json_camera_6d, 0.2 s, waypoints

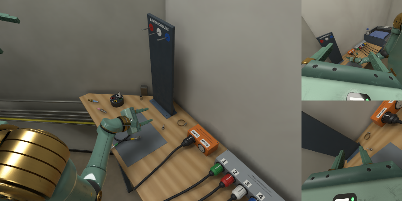R -15 69 965, 76 -22 61, 34 94 -9, 45. L -446 -204 635, 98 19 -1, -18 90 -39, 110. Camera 1675, -6 -71 -70
{"right": {"position": [-0.015, 0.069, 0.965], "rotation": [0.552, -0.272, -0.788, 0.340, 0.937, -0.085], "gripper": 0.045}, "left": {"position": [-0.446, -0.204, 0.635], "rotation": [0.065, -0.386, -0.920, -0.176, 0.903, -0.391], "gripper": 0.110}}

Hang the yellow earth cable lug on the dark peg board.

{"right": {"position": [-0.030, 0.103, 0.988], "rotation": [0.618, -0.356, -0.701, 0.206, 0.934, -0.292], "gripper": 0.045}, "left": {"position": [-0.446, -0.204, 0.635], "rotation": [0.064, -0.385, -0.921, -0.176, 0.903, -0.391], "gripper": 0.110}}
